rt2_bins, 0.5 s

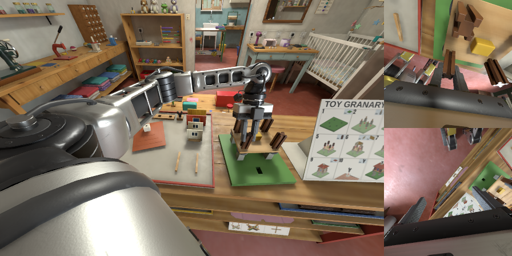R 343 -212 385, 0 0 -100, 0 100 0, 110. L 462 124 146, -28 -29 -91, 71 -70 0, 23. Base. Head 43 43. Camera 100 57 481, 53 50 -68, 69 -73 0

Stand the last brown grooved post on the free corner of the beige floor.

0 128 128 128 128 128 128 0 128 129 125 128 128 128 166 128 128 128 128 128
